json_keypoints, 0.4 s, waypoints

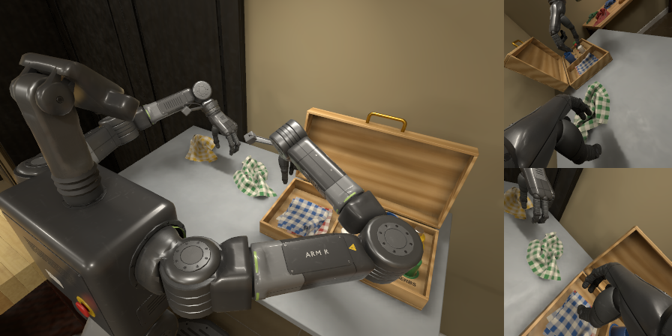R 481 -169 173, 0 0 -100, 97 26 0, 30, tips 15 24 124, 24 70 125, 6 69 125, -10 40 66, -21 39 59. L 569 134 115, 0 1 -100, 4 100 1, 55, tips 15 -12 125, 23 -82 126, 6 -82 125, -10 -40 66, -21 -39 60. Base. Camera -138 -441 724, 66 43 -62, 53 -85 -1
{"right": {"points": [481.0, -168.4, 292.9, 457.1, -175.0, 172.9, 505.6, -162.2, 173.0], "thumb": [14.9, 24.2, 124.3], "index": [24.0, 69.6, 125.3], "middle": [6.5, 69.0, 124.8], "ring": [-10.1, 40.2, 66.1], "little": [-21.0, 38.7, 59.3]}, "left": {"points": [568.3, 133.1, 234.7, 570.0, 171.2, 114.9, 567.3, 96.4, 114.5], "thumb": [14.8, -12.2, 124.6], "index": [23.5, -82.1, 125.6], "middle": [5.9, -82.1, 125.5], "ring": [-9.6, -40.1, 66.2], "little": [-21.3, -39.0, 59.5]}, "base": [0.0, 0.0, 0.000]}

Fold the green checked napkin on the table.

{"right": {"points": [481.2, -168.8, 292.8, 457.4, -175.4, 172.8, 505.7, -162.6, 172.9], "thumb": [14.7, 23.9, 123.9], "index": [24.2, 69.4, 125.7], "middle": [6.5, 68.9, 124.8], "ring": [-10.1, 40.2, 66.5], "little": [-20.7, 38.6, 59.3]}, "left": {"points": [539.4, 67.6, 207.2, 545.2, 109.0, 87.3, 534.0, 26.9, 87.1], "thumb": [14.8, -8.2, 124.5], "index": [23.4, -86.0, 125.5], "middle": [5.9, -86.0, 125.4], "ring": [-9.6, -40.7, 66.0], "little": [-21.1, -39.3, 60.0]}, "base": [0.3, -0.1, 0.000]}
